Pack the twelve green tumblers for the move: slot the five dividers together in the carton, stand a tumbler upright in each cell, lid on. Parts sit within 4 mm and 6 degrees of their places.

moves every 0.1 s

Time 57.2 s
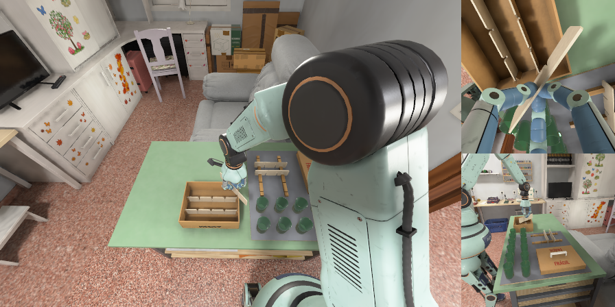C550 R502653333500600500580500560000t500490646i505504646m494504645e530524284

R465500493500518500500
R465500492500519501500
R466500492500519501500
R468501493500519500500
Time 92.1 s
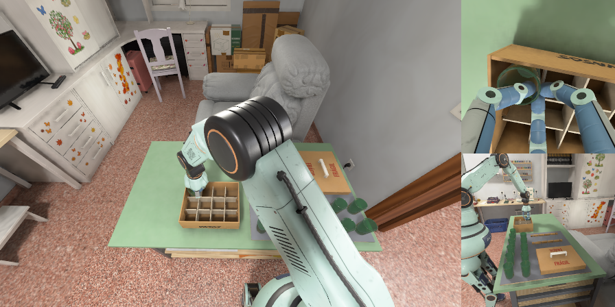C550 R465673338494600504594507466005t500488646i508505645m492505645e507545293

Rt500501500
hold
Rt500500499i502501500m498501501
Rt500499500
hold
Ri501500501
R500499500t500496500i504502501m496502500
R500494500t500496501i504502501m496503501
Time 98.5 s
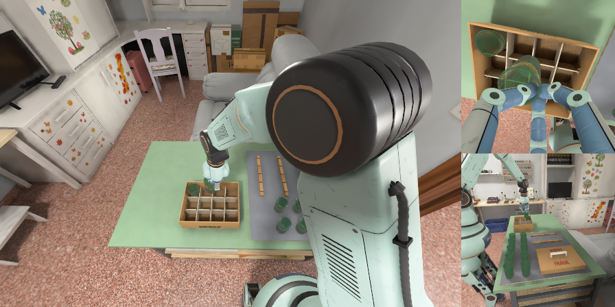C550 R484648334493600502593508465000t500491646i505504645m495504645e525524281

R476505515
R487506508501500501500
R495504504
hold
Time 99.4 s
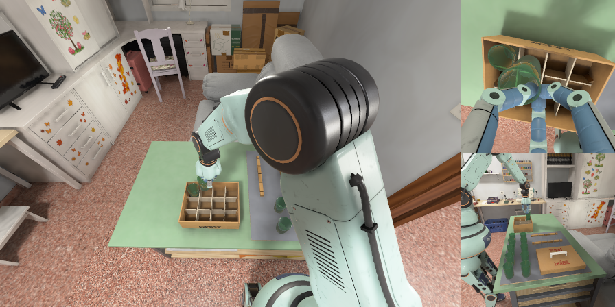C550 R479651338492600504593509465000t500491646i505504645m495504645e520529286

R500530499
R500534499
R501533500
R501525500
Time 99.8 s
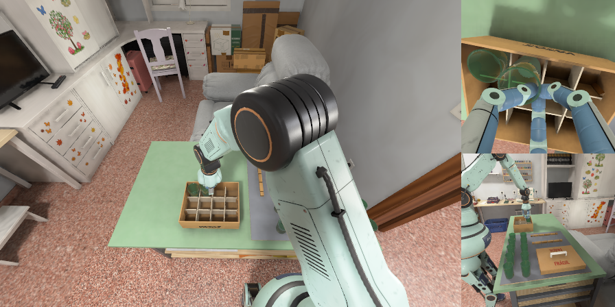C550 R479666337493600504594508465000t500491646i505504645m495504645e516536291

R500518500
R500512500
R500508500t500519488i478487482m522487482
R500504500t500507497i492495495m508495495
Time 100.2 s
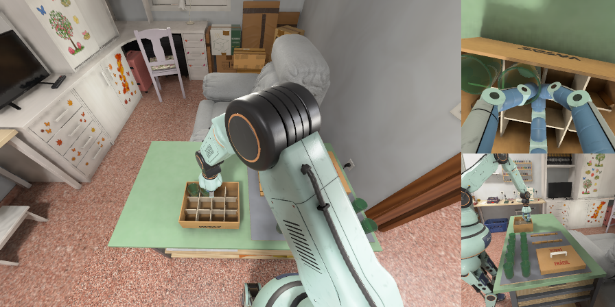C550 R479672337493600504593508465000t500491646i505504645m494504645e514540294

Rt500499500i501500500m499500500
Rt500497500i503501500m498501500
Rt500497500i503501500m497501500
hold
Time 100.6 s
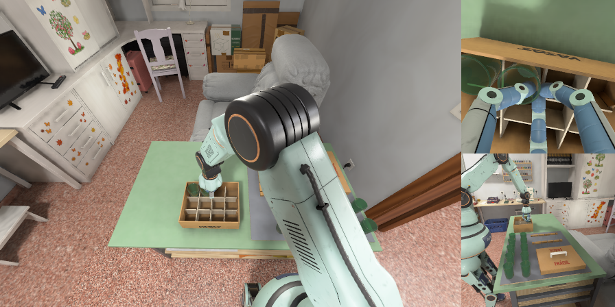C550 R479673337493600504593508465004t500488646i507505645m492505646e514540294

hold
Rt500500499
hold
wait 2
R500494500t500497501i504502500m497502500
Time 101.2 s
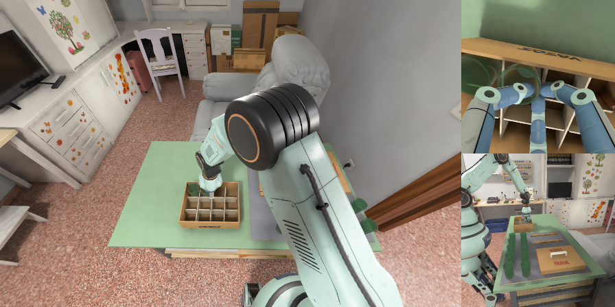C550 R479673337493600504593508465007t500487645i508506646m491506646e514540294

R500486500i505502500m496502500
R503478499t500497501i505502501m496502501
R508475498
R522480496500499499500i502501501m498501501
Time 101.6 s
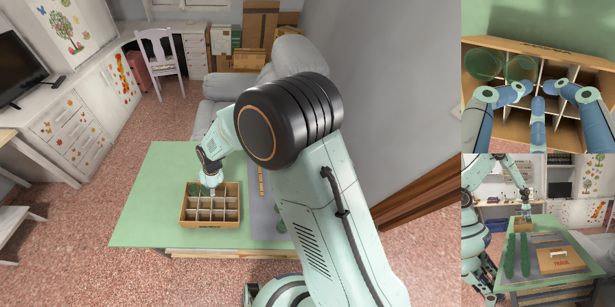C550 R480664337493600504593508466015t500484646i513508646m487508646e518535290

R538487493t500499500
R547494491499499499500
R552498490499498498500
R553500490499498498500
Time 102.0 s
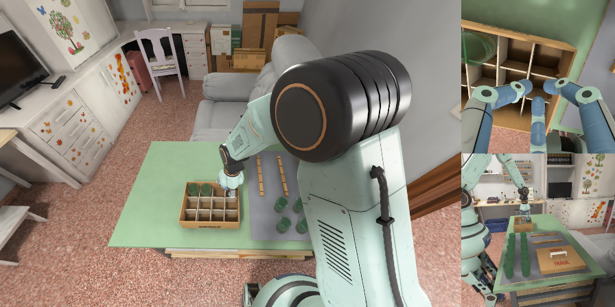C550 R500661333494600504594507468017t500483646i514508647m486508647e528527288

R553500490499498498500
R553500490
R554500490499499498500
R553500490499498498500
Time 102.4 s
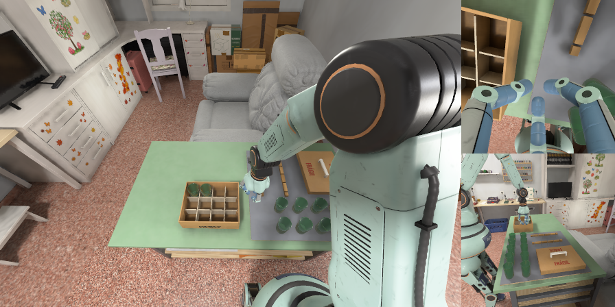C550 R523661329496600502595505470017t500483646i514508647m486508647e539523286

R553500491499498498500
R552501490499498497500
R553501490499498497500
R550502491
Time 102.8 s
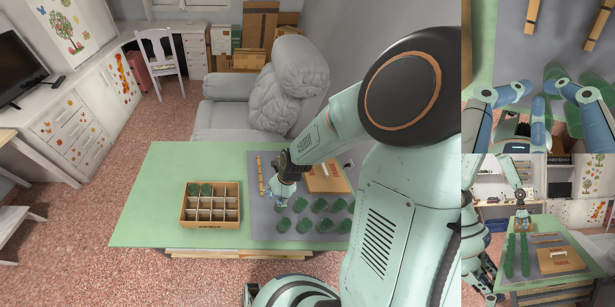C550 R550661324498600501596502473017t500483646i514508647m486508647e551521285

R543504492499499498500
R530506494
R517507497
R507504499
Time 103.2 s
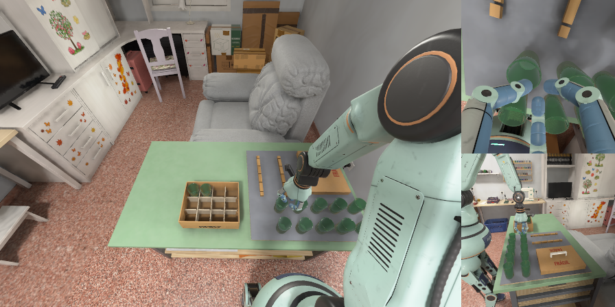C550 R561664321500600500596500474017t500483646i514508647m486508647e558522286

hold
hold
hold
R500503501
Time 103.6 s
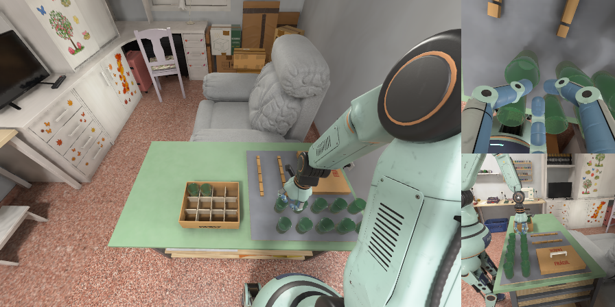C550 R561664321500600500596500474017t500483646i514508647m486508647e558522286

R500507501
R500513500
R500517500t500505500i496497500m505497500
R499514500
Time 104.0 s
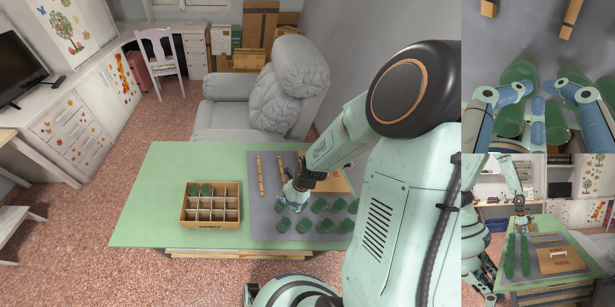C550 R561670321500600500596500474013t500485647i513507647m488507647e558525290

R499509500t500505500i496497500m505497500
R499504500t500505500i495497500m505497499
Rt500505500i495498500m505497499
Rt500499500i495497500m501499500
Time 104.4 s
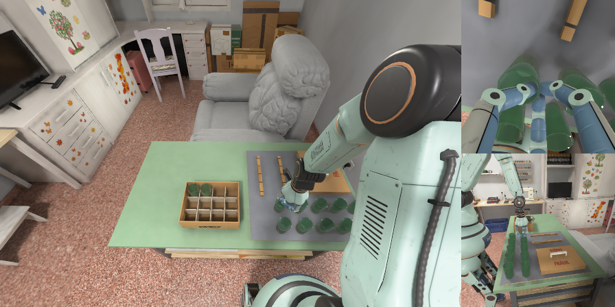C550 R561671322500600500596500474004t500490647i508505647m492506647e558527292

Rt500505497i493496496m508495496
Rt500516490i483489486m519488485
Rt500525484i474484476m529483475
R500499500t500526483i473483475m530482473
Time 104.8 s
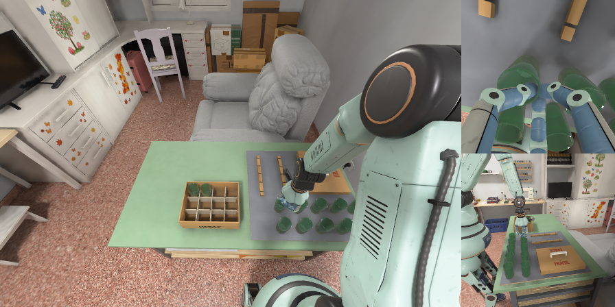C550 R561671322500600500596500474000t500491646i505504645m494504645e558527292

R500494500t500523485i477485479m526484477
R500486500t500517490i481488485m520487484
R500473500
R499462500
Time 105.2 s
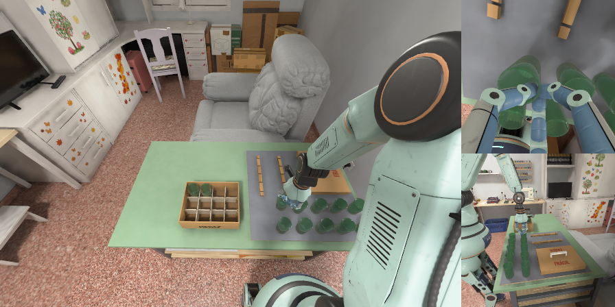C550 R561665321500600500596500474000t500491646i505504645m494504646e558523287

R493457500t500520488i478486482m523485481
R484459500t500522486i475485479m526484478
R469471501500500501500t500524484i473484475m528483474
R455485502500500502500
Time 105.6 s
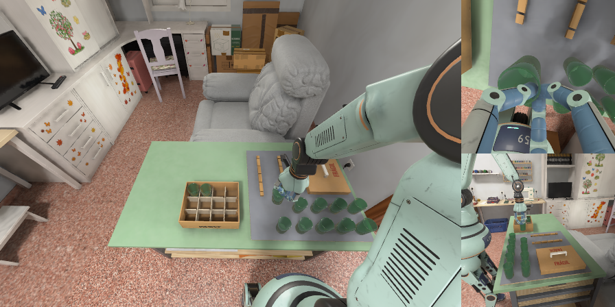C550 R553648322500600501596500474000t500491646i505504645m495504645e553514273

R449495502500500502500
R447499501500500502500
R447501501500500502500
R447501501500500502500
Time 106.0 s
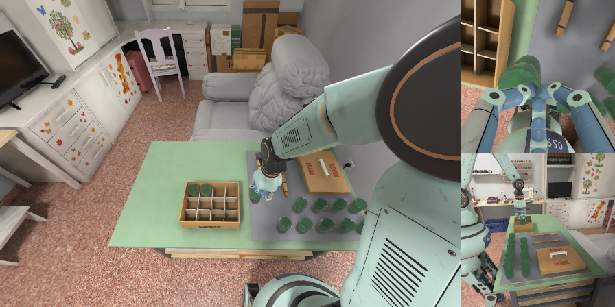C550 R531647322498600501596502474000t500491646i505504645m495504645e545514272

R446500501500500502500
R447500502500500503500
R446501501
R446501501500500502500
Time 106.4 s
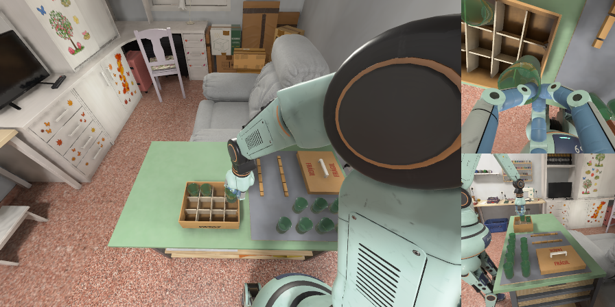C550 R504647323496600501596504474000t500491646i505504645m495504645e536517274

R446500501501500502500
R448501501501500503500
R447501501
R447501502500500503500
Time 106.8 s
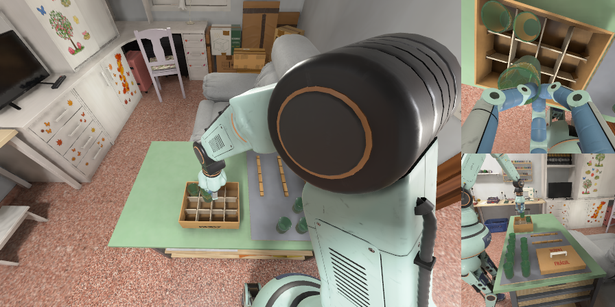C550 R484647323494600502596506474000t500491646i505504645m495504645e525521276

R451503501
R458505501
R471506501
R484506500
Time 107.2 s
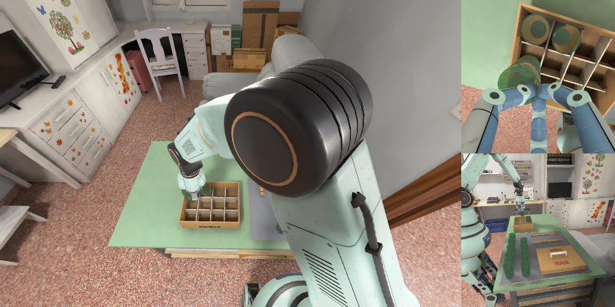C550 R465649324493600502596508474000t500491646i505504645m495504645e515527279

R493504500
hold
hold
hold
R501505500501500501500
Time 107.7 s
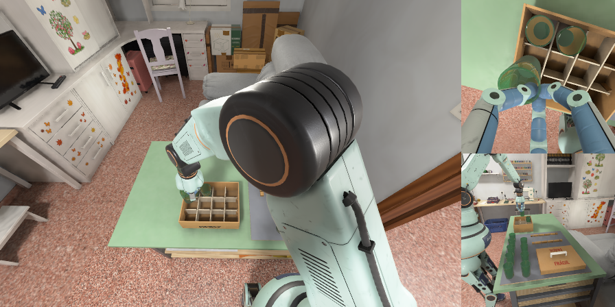C550 R464650324492600502596508474000t500491646i505504645m495504645e514528279

R501512500
R500521499501501500500
R500529499502501499500
R500533500
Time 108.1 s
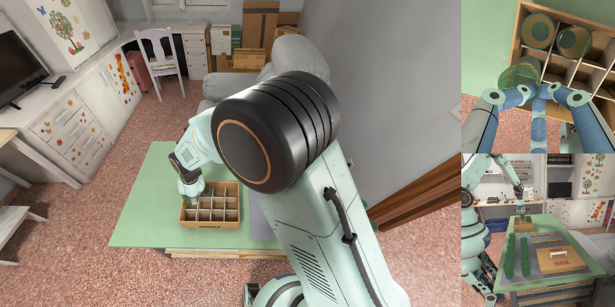C550 R464657324492600504596509473000t500491646i505504645m495504645e511531282

R500533500
R500526500
R501519500
R501512500
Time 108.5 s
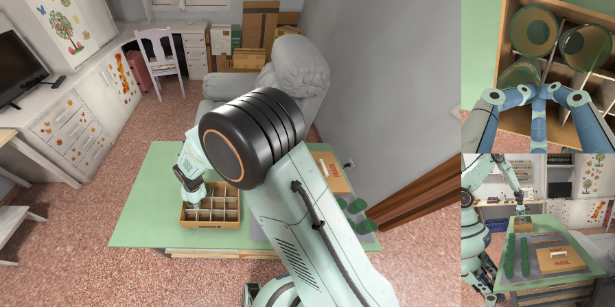C550 R464671324492600504596509473000t500491646i505504645m495504645e506538286

R500508499t500518489i479487483m522486482
R500504500t500507497i492495495m508495495
R500501500t500499500i501500500m499500500
Rt500497500i503502500m497501500
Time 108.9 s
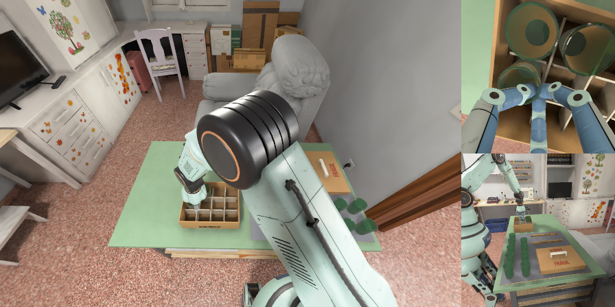C550 R464672324492600505596509473001t500490646i506504646m494505646e506539287

Rt500497500m497501500
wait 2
R500500500t500501500i501500500
Rt500500499i502501501m499501500
Rt500499500i503501501m498501500
Ri503501501m497501500
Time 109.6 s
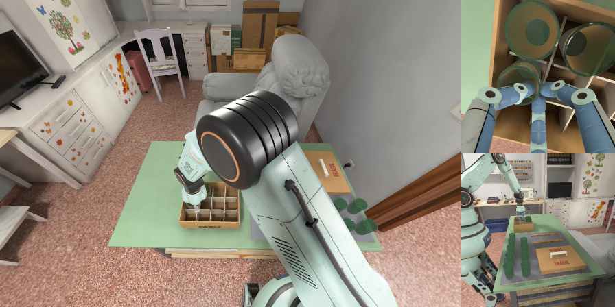C550 R464673324492600505596509473008t500487646i509506646m490507646e506539287

Ri503501501m498501501
hold
R500499500t500497500i504502500m497501500
R500493500m497501500
R501486500
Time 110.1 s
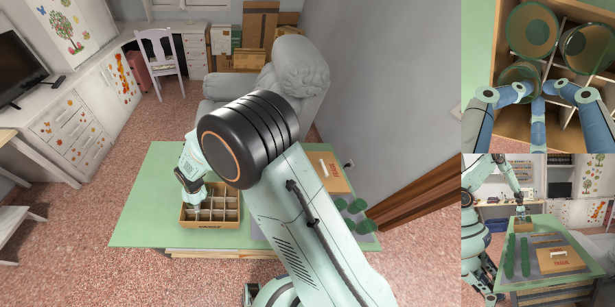C550 R464672324492600505596509473016t500484646i514508646m487508646e506539287

R503479499
R508475498500499500500
R523479496499496499500
R539487492499494498500
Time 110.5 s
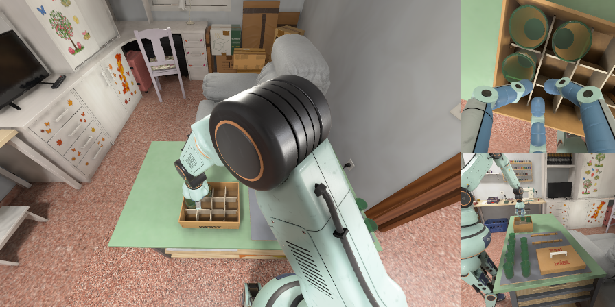C550 R469662323492600504597508476018t500484646i515509646m485508647e512531283

R549494490500492499500
R553498489500491499500
R554500489499491498500
R554500489499491497500
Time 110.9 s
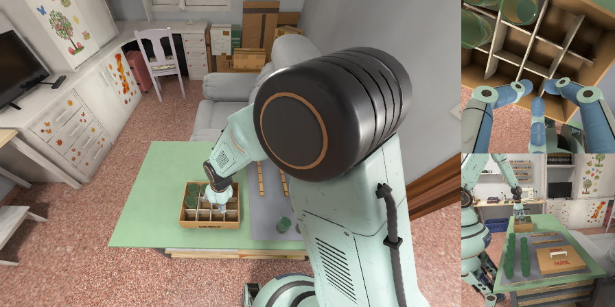C550 R492661318493600503599507489018t500484646i515509646m485508647e524524281

R554500489500492498500
R555500489500492498500
R555500489499491498500
R554500489499491498500
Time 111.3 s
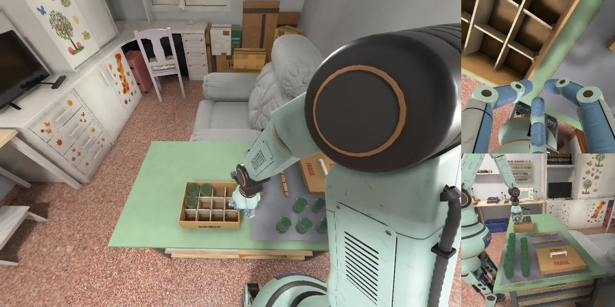C550 R516661313495600501600505502018t500484646i515509646m485508647e535520279

R555500489500491498500
R554500489500491497500
R554501489500490497500
R554502489499488497500
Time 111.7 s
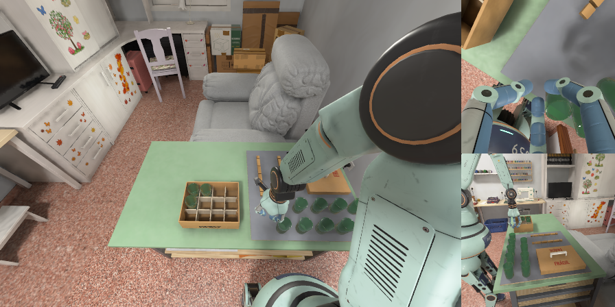C550 R537661308497600501599503514018t500484646i515509646m485508647e547517278

R549502490499490497500
R544504492500494498500
R531506494
R518506497500499499500
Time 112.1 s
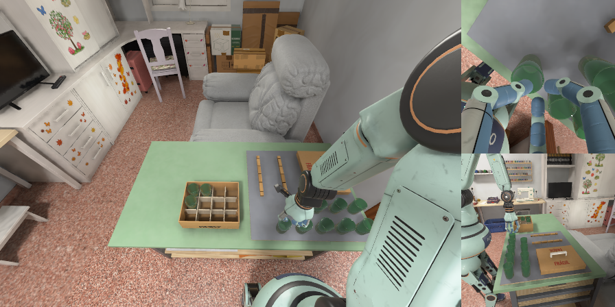C550 R558663304499600500597501525018t500484646i515509646m485508647e556517278

R508504499
R502502500
hold
hold
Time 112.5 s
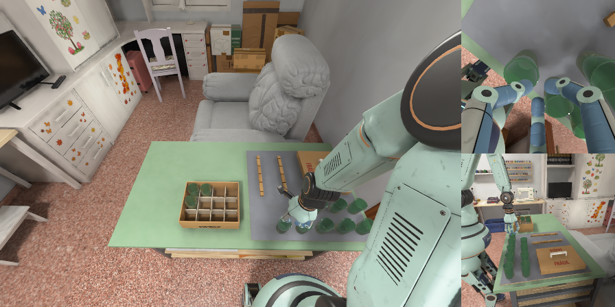C550 R560664303500600500597500526018t500484646i515509646m485508647e558518279

R500503500
R500507500
R499513500
R499516501t500504500i496498500m504498500
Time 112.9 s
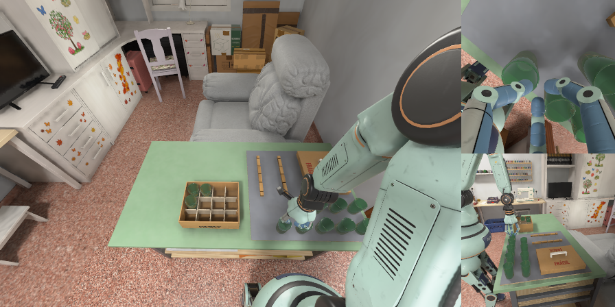C550 R560667303500600500597500526018t500484646i515509646m485508647e558520283

R499514500
R498509500t500504500i496498500m505498500
R499504500t500504500i496497500m505497500
Rt500504500i496497500m505497500
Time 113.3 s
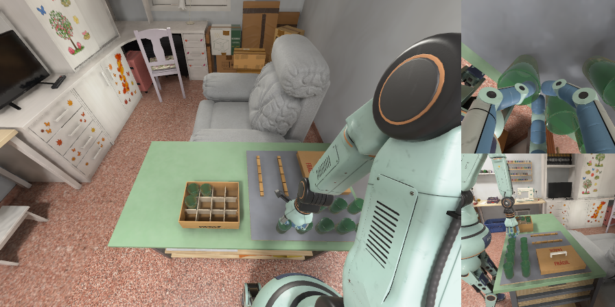C550 R559671303500600500597500526008t500488646i511507647m490506647e558523288

Rt500502500i496497500m505497500
Rt500499500i496497500m500500499
Rt500506497i494496496m508495495
Rt500516491i483490487m519488486
